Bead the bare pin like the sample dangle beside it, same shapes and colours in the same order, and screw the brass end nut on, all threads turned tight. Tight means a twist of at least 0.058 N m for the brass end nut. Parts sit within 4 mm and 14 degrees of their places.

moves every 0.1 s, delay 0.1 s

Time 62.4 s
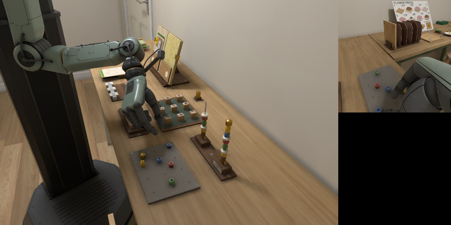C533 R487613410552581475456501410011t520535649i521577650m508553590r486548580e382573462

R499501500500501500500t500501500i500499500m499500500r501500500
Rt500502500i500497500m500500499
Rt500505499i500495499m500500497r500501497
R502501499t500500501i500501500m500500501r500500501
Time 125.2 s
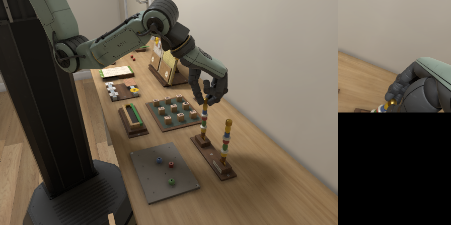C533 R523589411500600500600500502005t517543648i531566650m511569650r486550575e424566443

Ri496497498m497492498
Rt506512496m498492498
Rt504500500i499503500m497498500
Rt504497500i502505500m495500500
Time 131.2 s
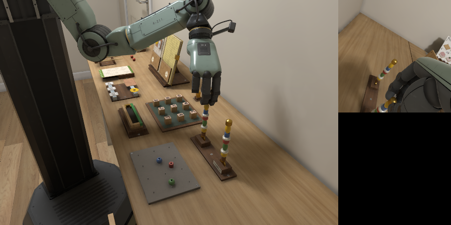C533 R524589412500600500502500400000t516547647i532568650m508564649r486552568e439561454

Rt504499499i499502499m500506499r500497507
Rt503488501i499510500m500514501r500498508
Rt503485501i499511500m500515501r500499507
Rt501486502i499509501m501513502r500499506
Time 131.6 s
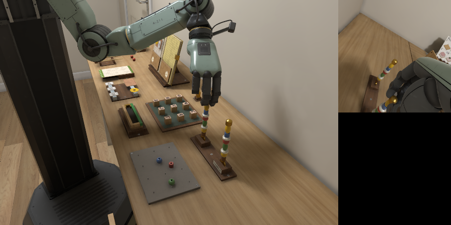C533 R524589412500600500502500400013t519542647i532575650m507572649r486549574e439561454

Rt500494501i498505500m501508501
Ri499501500m500501500r500499503
Ri500499500
hold
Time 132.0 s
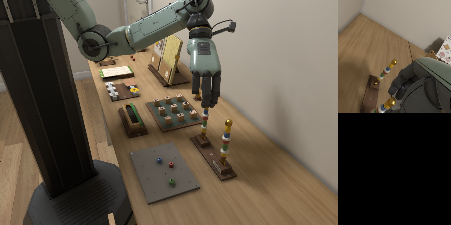C533 R524589412500600500502500400030t519532649i530581650m508582650r486548579e439561454

Rm500499500
Rm500499500
hold
R500499500
R500491500
R499480501
R491474503500498496500
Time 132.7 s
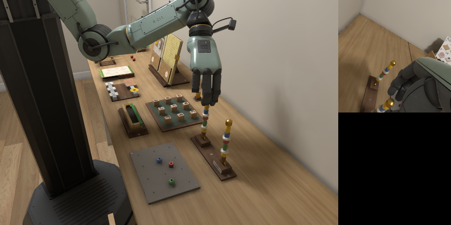C533 R524586412500600500502500400029t519532649i531580650m508580650r486548580e440561454

R479474507501496492500
R469479509501495489500
R464485511501494487500
R462489512502493486500
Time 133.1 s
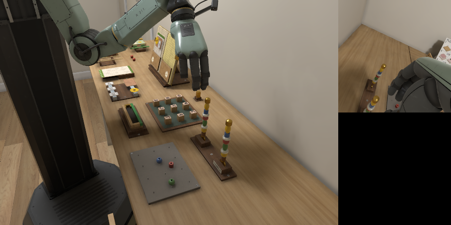C533 R515576415514599501508500400029t519532649i531580650m508580650r486548580e432565455

R462490513502493485500
R466491511502494487500
R474493508502495490500
R485496505502497494500
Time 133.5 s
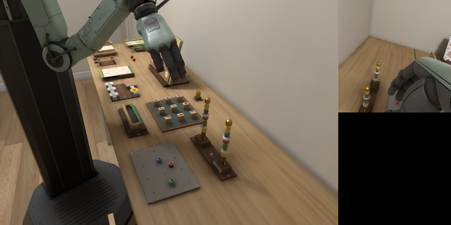C533 R500571420534594506518500402029t519532649i531580650m508580650r486548580e408572458

R495499502
hold
hold
hold
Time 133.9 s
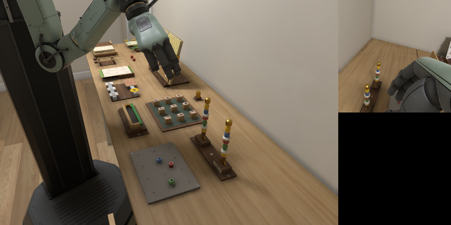C533 R498570421537593508520500402029t519532649i531580650m508580650r486548580e401573459

hold
hold
hold
hold
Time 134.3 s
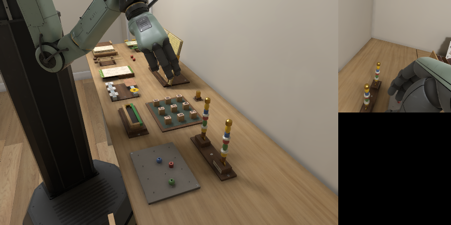C533 R498570421537593508519500402029t519532649i531580650m508580650r486548580e402573459

hold
hold
hold
hold
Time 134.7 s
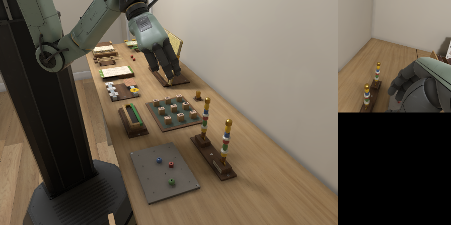C533 R498570421537593508519500402029t519532649i531580650m508580650r486548580e402573459

hold
hold
hold
hold
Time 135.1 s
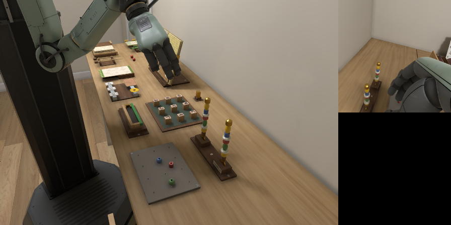C533 R498570421537593508519500402029t519532649i531580650m508580650r486548580e402573459

done
